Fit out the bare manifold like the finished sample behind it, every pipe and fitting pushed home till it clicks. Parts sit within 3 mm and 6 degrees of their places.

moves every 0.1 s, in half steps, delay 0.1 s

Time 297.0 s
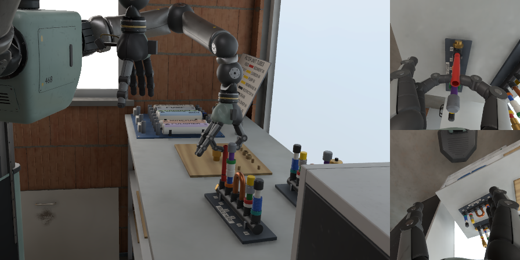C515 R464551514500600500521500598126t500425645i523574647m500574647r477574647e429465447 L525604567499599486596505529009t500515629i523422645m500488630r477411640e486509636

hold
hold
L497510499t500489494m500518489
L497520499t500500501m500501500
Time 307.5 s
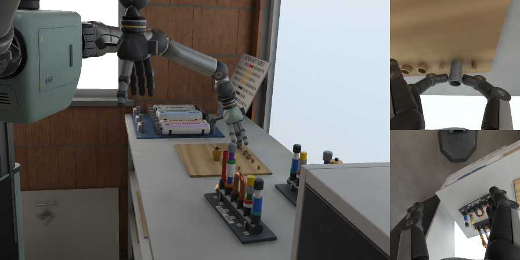C515 R464551514500600500521500598126t500425645i523574647m500574647r477574647e429465447 L551632692533594493507505600021t500521629i523397629m500482630r477398629e461532671

Lt500499500m500502500
Lt500499499i500501501m500504498r500501501
Lt500496498i500504504m500508496r500505505
Lt500494497i500506506m500511494r500506505
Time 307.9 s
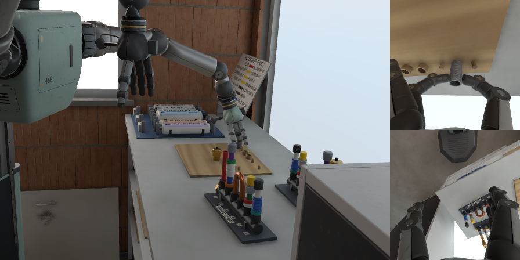C515 R464551514500600500521500598126t500425645i523574647m500574647r477574647e429465447 L551632692533594493507505600019t500520629i523398630m500484630r477399630e461532671

L497490499t500494497i500507506r500506505
L497476499t500492497i500507506m500511495r500506505
L496452493i500507505r500506505
L492426482i500506504r500507505
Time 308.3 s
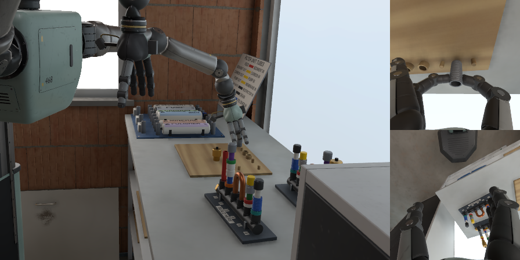C515 R464551514500600500521500598126t500425645i523574647m500574647r477574647e429465447 L551627692534594493507505600017t500519628i523407637m500485630r477406636e460530672

L489412466499504498500i500505503
L486414446500512500500i500505503
L484426427500518500500i500505503r500503502e477470512
L482442413500522500500i500505503r500504502
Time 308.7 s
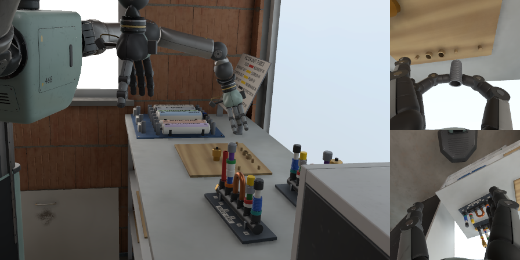C515 R464551514500600500521500598126t500425645i523574647m500574647r477574647e429465447 L549610681534594490515505599017t500519629i523413641m500485630r477411640e452523677

L477458404501524502500
L477468400501528502500
L477474400498530501500i500502501r500503502
L477478398498530501500r500504502
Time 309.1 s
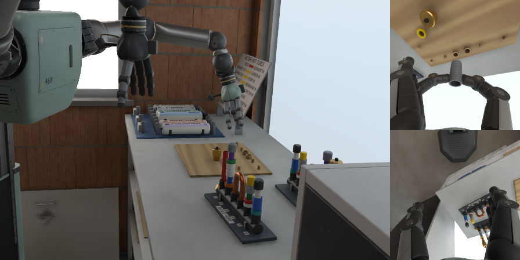C515 R464551514500600500521500598126t500425645i523574647m500574647r477574647e429465447 L544602660531594484534505594017t500519629i523417643m500485630r477415642e449521679

L477478398500532500500
L477478400500534500500
L479478397498534501500e524480484
L477478398499534503500i500502501r500502501
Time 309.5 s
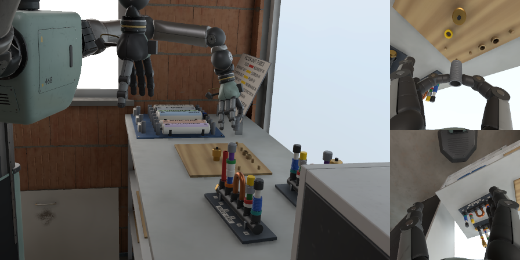C515 R464551514500600500521500598126t500425645i523574647m500574647r477574647e429465447 L540598638526594477557505582017t500519629i523418643m500485630r477419644e451519677

L477478398500534500500
L476480396500534500500
L477478398498534501500
L477478400498534501500
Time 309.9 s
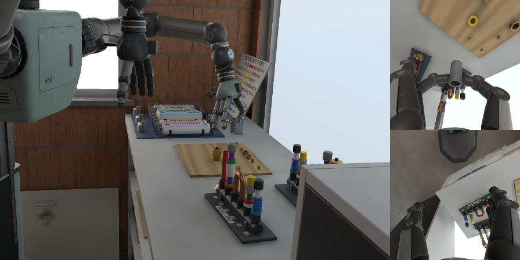C515 R464551514500600500521500598126t500425645i523574647m500574647r477574647e429465447 L535594616519594471576505565017t500519629i523419644m500485630r477421645e457516673

L478478396500534500500e542474463
L478478396500530500500e544468456
L476478396500528500500
L476478396498528501500
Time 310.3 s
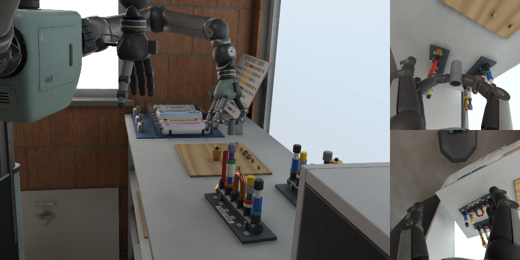C515 R464551514500600500521500598126t500425645i523574647m500574647r477574647e429465447 L531590593511594468589505546017t500519629i523419644m500485630r477421645e466510664

L477480400498524501500
L480484408500520500500
L481488416500516500500
L481494430500512500500
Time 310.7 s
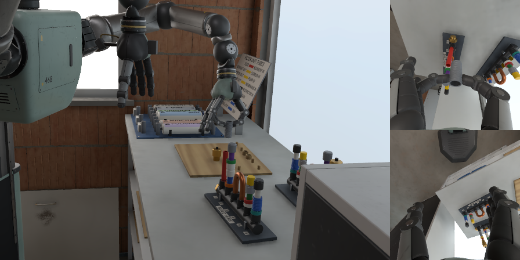C515 R464551514500600500521500598126t500425645i523574647m500574647r477574647e429465447 L526587573506594467595505531017t500519629i523419644m500485630r477421645e475507654

L486500452498508501500
L492504471e513498481
L496504487e506494487
L497502497e504498492
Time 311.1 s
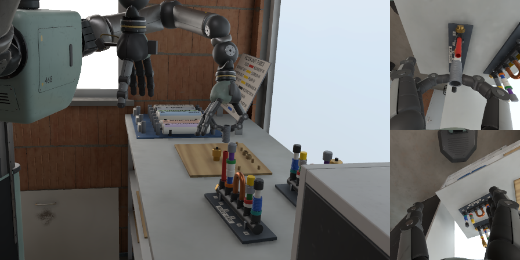C515 R464551514500600500521500598126t500425645i523574647m500574647r477574647e429465447 L525587566504594466596506528017t500519629i523419644m500485630r477421645e477506650

hold
hold
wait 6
L498500501
hold
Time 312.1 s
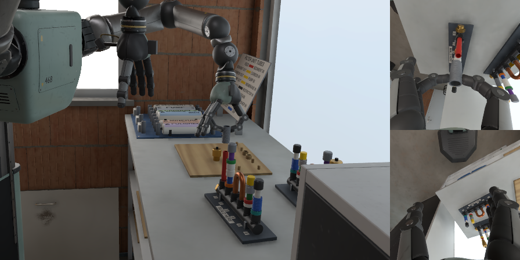C515 R464551514500600500521500598126t500425645i523574647m500574647r477574647e429465447 L525588566504594466596506528017t500519629i523419644m500485630r477421645e477506650

hold
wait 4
L497508499502500499500
L497516499503502497500
L497522499503502497500
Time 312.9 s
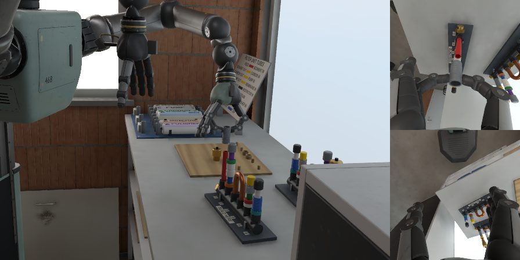C515 R464551514500600500521500598126t500425645i523574647m500574647r477574647e429465447 L525589566504594466596506528017t500519629i523419644m500485630r477421645e478507649

L497522499
L497522499502500499500
L497516499
L497514499
